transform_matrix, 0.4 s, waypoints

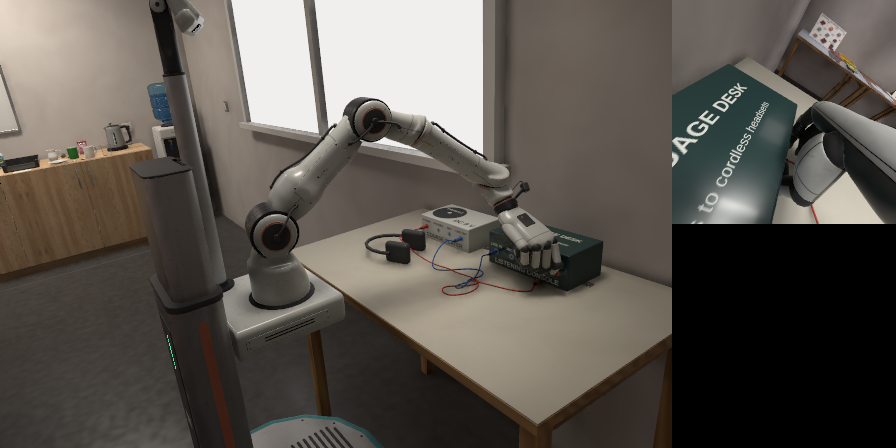R 699 -280 34, 8 -1 -100, -8 -100 0, 9, tips 23 45 155, 25 89 156, 9 62 100, -14 58 87, -31 56 79. Base. Camera -334 -1039 660, 46 82 -34, 85 -52 -10
matrix: 0.994 -0.083 0.078 0.699 -0.082 -0.997 -0.007 -0.280 0.078 0.000 -0.997 0.034; gripper: 0.009; thumb: 0.023 0.045 0.155; index: 0.025 0.089 0.156; middle: 0.009 0.062 0.100; ring: -0.014 0.058 0.087; little: -0.031 0.056 0.079
base: 0.000 0.000 0.000

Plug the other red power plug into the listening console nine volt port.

matrix: 0.995 -0.079 0.057 0.693 -0.079 -0.997 -0.003 -0.281 0.057 -0.002 -0.998 0.035; gripper: 0.008; thumb: 0.024 0.045 0.155; index: 0.025 0.088 0.156; middle: 0.009 0.062 0.105; ring: -0.014 0.058 0.092; little: -0.030 0.056 0.083
